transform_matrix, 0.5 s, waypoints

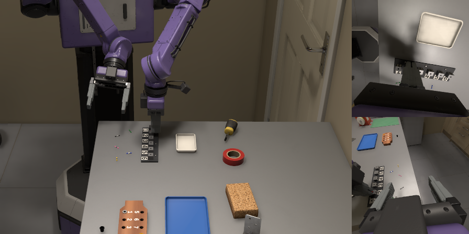R 539 -52 89, 79 -27 -55, -25 -96 11, 94. L 598 89 31, 1 -1 -100, 98 -18 1, 2. Camera 2076 -172 1005, -83 18 -53, 20 98 2
right matrix: 0.556 -0.253 0.792 0.539 -0.051 -0.961 -0.272 -0.052 0.830 0.111 -0.547 0.089; gripper: 0.094
left matrix: 0.180 0.984 0.006 0.598 0.984 -0.180 -0.009 0.089 -0.007 0.007 -1.000 0.031; gripper: 0.002

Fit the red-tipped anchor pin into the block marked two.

right matrix: 0.556 -0.253 0.791 0.539 -0.051 -0.961 -0.272 -0.052 0.829 0.111 -0.548 0.088
left matrix: 0.180 0.984 -0.003 0.597 0.984 -0.180 -0.011 0.089 -0.011 -0.001 -1.000 0.033; gripper: 0.012
